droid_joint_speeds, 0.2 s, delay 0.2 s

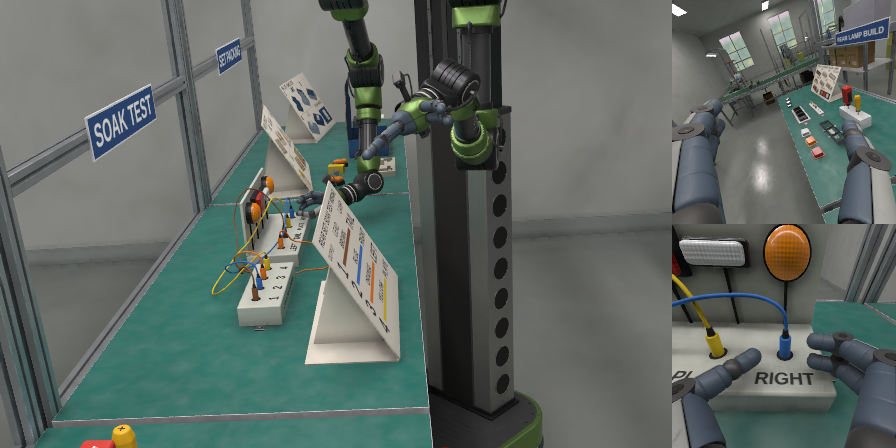R joints -37 -52 77 48 59 72, 158 -421 865, 69 -70 -18, -69 -72 12, 44, tips 0 -31 130, 12 30 131, -12 30 130. L joints 31 0 131 34 -68 46, 572 462 1278, 81 58 -7, 50 -75 -43, 126, tips 0 75 145, 12 -74 147, -12 -74 147. Torso joints 758. Base. Camera 1466 1337 1556, -60 -73 -32, -75 66 -9

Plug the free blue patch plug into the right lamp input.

[0.26, -0.20, 0.54, -0.15, 0.19, -0.32, 0.64, 0.000, 0.000, 0.000, 0.000, 0.000, 0.000, 0.000, 0.000, 0.000, -0.01, 0.00, 0.00, -0.01, 0.00, 0.01, 0.00, 0.000, 0.000, 0.000, 0.000, 0.000, 0.000, 0.000, 0.000, 0.000, 0.000, 0.000, 0.000, 0.00]
